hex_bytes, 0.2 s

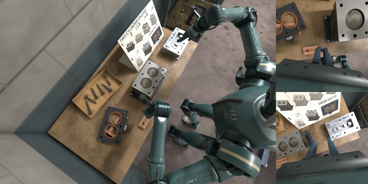R 252 612 532, -31 91 26, 66 1 75, 34. L 55 742 157, -19 95 25, 77 -1 63, 11. Base. Camera 898, -1 95 32, 100 1 0

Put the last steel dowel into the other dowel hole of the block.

800800800800800800AFC9929CA7417987F694BFFF800800800
